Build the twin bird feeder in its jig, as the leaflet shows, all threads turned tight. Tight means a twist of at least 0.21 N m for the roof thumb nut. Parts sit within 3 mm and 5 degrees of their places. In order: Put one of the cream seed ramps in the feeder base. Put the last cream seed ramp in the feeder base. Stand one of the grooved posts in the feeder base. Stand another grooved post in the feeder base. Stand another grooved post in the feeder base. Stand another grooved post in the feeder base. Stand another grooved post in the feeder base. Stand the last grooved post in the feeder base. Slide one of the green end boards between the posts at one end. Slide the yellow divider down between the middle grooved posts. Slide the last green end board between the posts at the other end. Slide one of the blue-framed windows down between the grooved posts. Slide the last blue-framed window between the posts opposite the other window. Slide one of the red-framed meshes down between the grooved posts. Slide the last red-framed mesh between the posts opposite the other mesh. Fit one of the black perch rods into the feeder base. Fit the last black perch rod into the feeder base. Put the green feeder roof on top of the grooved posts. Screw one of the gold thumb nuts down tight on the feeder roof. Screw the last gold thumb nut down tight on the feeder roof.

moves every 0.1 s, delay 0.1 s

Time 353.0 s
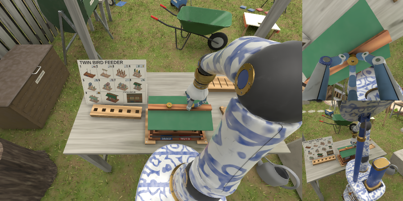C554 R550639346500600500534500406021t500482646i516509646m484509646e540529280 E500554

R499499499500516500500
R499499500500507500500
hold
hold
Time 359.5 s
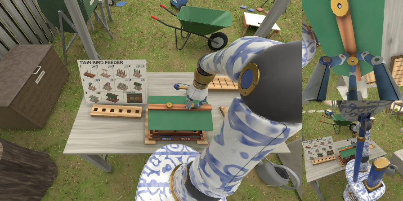C554 R549639345500600500573500569020t500482646i516507647m484510646e541529280 E500554

R500499500500553501500
R500499500500553500500
R500499500500550500500
R500499500500546500500i477491487m519486488
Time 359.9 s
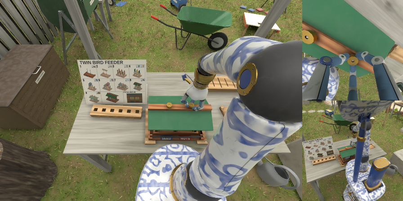C554 R549639346500600500600500495020t500482646i517507647m484510646e541529280 E500554

R500499500500541500500
R500499500500536500500i476494487m517484488
R500499500500529500500
R500499499500522500500t500515493i474496488m516482488
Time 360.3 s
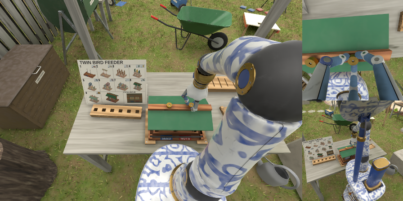C554 R549639346500600500580500440020t500483646i518505646m486513646e540529280 E500554

R500499499500515500500
R500499499500509500500i473498488m515480488
R500499499500505500500
Ri473500487m514479488
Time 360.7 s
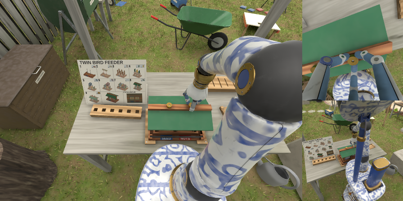C554 R549639346500600500567500425020t500483646i518504647m486513646e540529280 E500554

R500499499500500500500
Ri472501487m514478488
R500499499500501500500
R500499499500506500500i472502487m513477488
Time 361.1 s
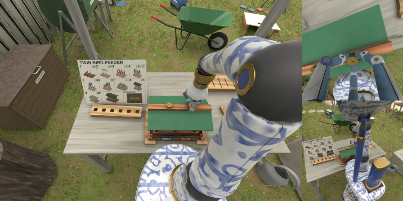C554 R550639346500600500566500425020t500483646i517505647m486513646e540529280 E500554

R500499499500513500500
R499499499500520500500
R499499499500525500500
R500499499500525500500
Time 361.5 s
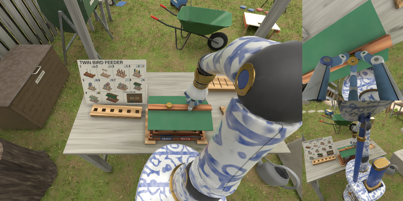C554 R549639346500600500548500412020t500483646i517505647m485512646e540529279 E500554

R499499499500522500500t501515492i472503487m513476487
R499499499500516500500
R499499499500510500500
R499499500500505500500t501517492i477496488m512475487
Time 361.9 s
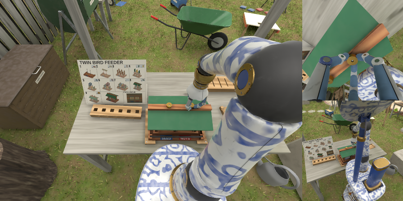C554 R550639345500600500523500403021t500481647i512513646m487512646e540529280 E500554

Rt501517492i480491489
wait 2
Rt500509496i489496495m507488494
Rt500501500i499500500m500501500
Rt500499500i500501500m499500500
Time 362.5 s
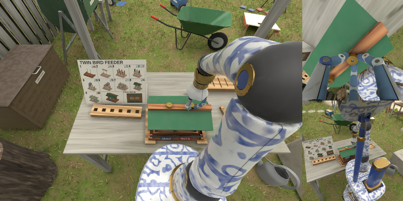C554 R550639345500600500521500402021t500480647i513513647m487513646e540529279 E500554

Rt500498500i500501500m498500500
Ri500501499m497499500
Rt500497500i501502499m497500500
Rt500494500i508503499m492501500
